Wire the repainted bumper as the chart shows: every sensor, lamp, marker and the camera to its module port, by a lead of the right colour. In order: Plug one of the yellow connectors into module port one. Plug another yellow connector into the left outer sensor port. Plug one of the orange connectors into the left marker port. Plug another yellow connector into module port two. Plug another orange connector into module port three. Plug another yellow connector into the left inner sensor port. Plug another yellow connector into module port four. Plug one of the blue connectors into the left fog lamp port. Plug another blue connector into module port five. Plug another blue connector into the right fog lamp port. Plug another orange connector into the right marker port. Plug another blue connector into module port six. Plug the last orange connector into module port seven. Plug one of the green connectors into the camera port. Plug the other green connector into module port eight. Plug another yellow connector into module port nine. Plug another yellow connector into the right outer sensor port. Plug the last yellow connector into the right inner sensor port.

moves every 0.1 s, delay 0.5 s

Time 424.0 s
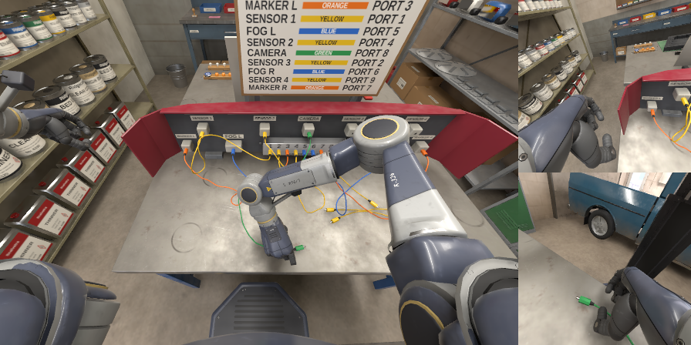C552 R526647288536593508521500402015t517526606i517568607m507543574r490540566l479539559e564565314 L390583338533593519551500414015t518474606i517431607m506456574r490459566l478460559e379583243 E500552

R509518500501499500500
R504514500
R502509500
R501505499
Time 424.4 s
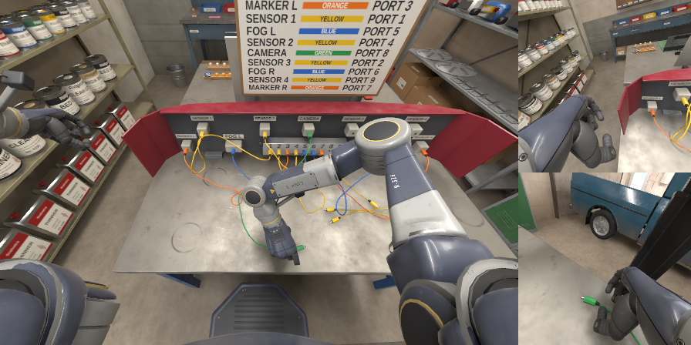C552 R530651289536593508522500403015t517526606i517568607m507543574r490540566l479539559e567566314 L390583338533593519551500414015t518474606i517431607m506456574r490459566l478460559e379583243 E500552

hold
Ri500500501
hold
Rt500503501i500497501
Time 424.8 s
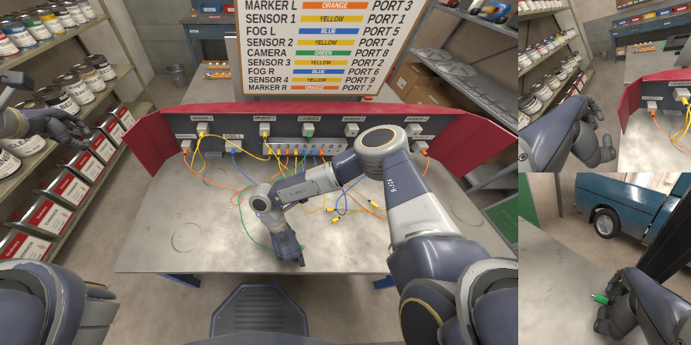C552 R534659289537593509525500403015t517526606i517568607m507543574r490540566l479539559e567570313 L390583338533593519551500414015t518474606i517431607m506456574r490459566l478460559e379583243 E500552

Rt500504501i500496501
Ri500496501
Rt499503500i500495500
Ri500495500
Rt499502500i500496500
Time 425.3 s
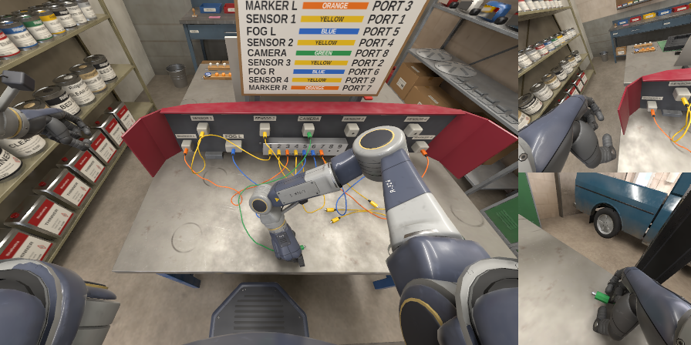C552 R534659289536593510525500403015t518526606i518568607m507543574r490540566l479539559e567570313 L390583338533593519551500414015t518474606i517431607m506456574r490459566l478460559e379583243 E500552

Rt499503501i500496501
R501502499i500496501
Rt500501501i500501501
Rt500506497i501494497m500500499r500500499l500500499
